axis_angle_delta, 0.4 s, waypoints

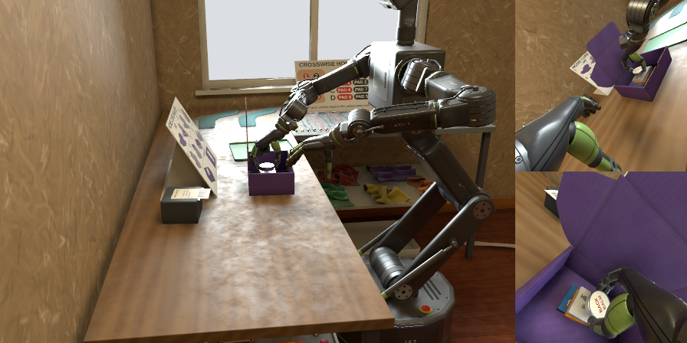R 518 56 829, 0 -1 -100, 100 -7 0, 47, tips 16 15 124, 24 76 125, 6 77 126, -10 43 56, -22 42 51. L 422 361 919, 21 -14 -97, -79 56 -25, 96, tips 15 13 123, 21 -105 124, 4 -106 125, -13 -107 121, -28 -104 102. Base. Camera 700 1738 1447, -8 -93 -36, -100 10 -2

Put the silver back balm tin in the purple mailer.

right position: 0.1 0.0 -0.2; rotation: 0.28 -0.62 0.73 0.3; gripper: 3.2; thumb: 0.1 1.8 -0.3; index: -0.1 -0.8 -0.1; middle: 0.0 -1.0 -0.2; ring: 0.0 0.0 0.0; little: 0.1 0.0 0.1
left position: 0.0 0.0 0.0; rotation: 0.98 -0.18 -0.07 0.1; thumb: -0.1 0.0 0.0; index: 0.0 0.1 0.1; middle: 0.0 0.0 0.0; ring: -0.1 0.0 0.0; little: 0.1 0.1 0.0
base: 0.0 0.0 0.0
